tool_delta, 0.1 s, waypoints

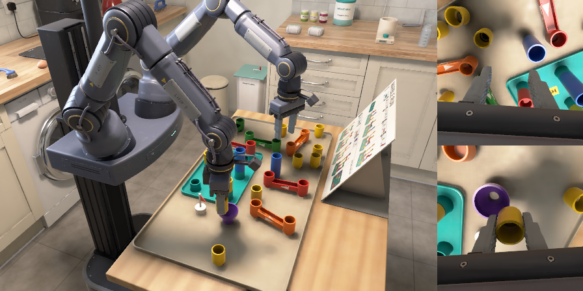R -5 663 724, 1 100 0, -10 0 -100, 33. L 200 604 995, -1 100 0, -80 -1 -60, 49. Base. Camera 761, -1 55 84, 100 2 0

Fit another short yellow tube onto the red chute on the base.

R464443490500499500467 L516462540500501506500 B500500500
